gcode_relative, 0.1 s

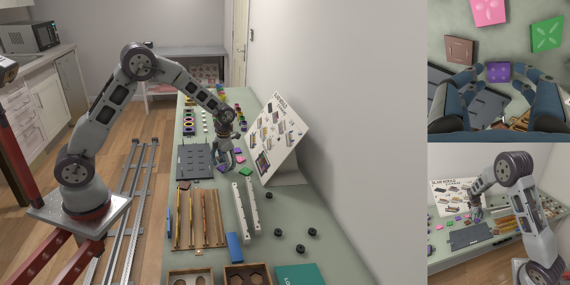R 692 -422 27, 0 0 -100, -55 -84 1, 51, tips 18 -34 147, 18 34 147, -18 34 147, -18 -34 147. Base. Camera -228 -739 708, 80 32 -50, 36 -93 -1

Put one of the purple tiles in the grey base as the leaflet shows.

G91 G1 X0.3 Y-0.2 Z-3.2 A0.0 B0.0 C0.0 S51.9
